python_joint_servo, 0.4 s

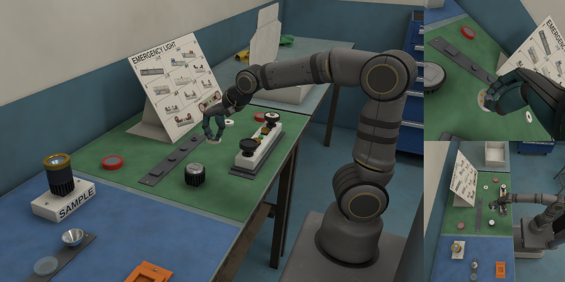R joints -19 -8 -31 117 -7 33 3, 462 -90 875, 0 -1 -100, 98 -22 0, 9, tips 12 29 104, 20 50 105, 5 50 105. Torso joints 353. Base. Camera 59 757 1357, 38 -80 -47, -90 -44 1
arm.servo_j([-0.323, -0.143, -0.542, 2.043, -0.122, 0.575, 0.060])
arm.gripper.move(0.009)
arm.move_thumb(0.012, 0.029, 0.104)
arm.move_index(0.020, 0.050, 0.105)
arm.move_middle(0.005, 0.050, 0.105)
torso.move(0.353)
base.move(0.000, 0.000, 0.000)

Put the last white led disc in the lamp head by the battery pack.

arm.servo_j([-0.235, -0.511, -0.528, 2.231, -0.327, 0.742, 0.109])
arm.gripper.move(0.000)
arm.move_thumb(0.013, 0.038, 0.101)
arm.move_index(0.019, 0.045, 0.103)
arm.move_middle(0.005, 0.045, 0.103)
